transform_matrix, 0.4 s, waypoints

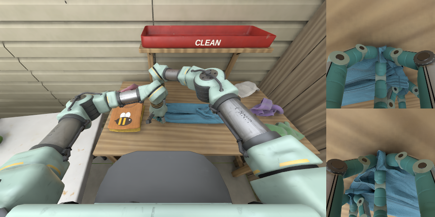R 600 12 14, -2 -7 -100, -1 -100 7, 12, tips 0 -14 145, 14 8 146, -10 5 143. L 490 18 14, 13 -7 -99, 0 100 -7, 11, tips 0 13 144, 12 -7 144, -13 -7 145. Base. Head 0 48. Camera 103 1 539, 67 0 -75, 0 -100 0
right matrix: 1.000 -0.006 -0.019 0.600 -0.007 -0.998 -0.067 0.012 -0.019 0.067 -0.998 0.014; gripper: 0.012; thumb: 0.000 -0.014 0.145; index: 0.014 0.008 0.146; middle: -0.010 0.005 0.143
left matrix: -0.992 0.003 0.127 0.490 -0.007 0.997 -0.073 0.018 -0.127 -0.073 -0.989 0.014; gripper: 0.011; thumb: 0.000 0.013 0.144; index: 0.012 -0.007 0.144; middle: -0.013 -0.007 0.145
base: 0.000 0.000 0.000
head: 0.000 0.838

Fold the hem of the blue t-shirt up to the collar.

right matrix: 1.000 -0.005 -0.023 0.600 -0.006 -0.998 -0.069 0.012 -0.022 0.069 -0.997 0.009; gripper: 0.028; thumb: 0.000 0.014 0.125; index: -0.022 -0.014 0.114; middle: 0.022 -0.013 0.115
left matrix: -0.992 0.002 0.123 0.491 -0.007 0.997 -0.072 0.018 -0.123 -0.072 -0.990 0.008; gripper: 0.029; thumb: 0.000 -0.015 0.126; index: -0.024 0.013 0.113; middle: 0.022 0.013 0.114
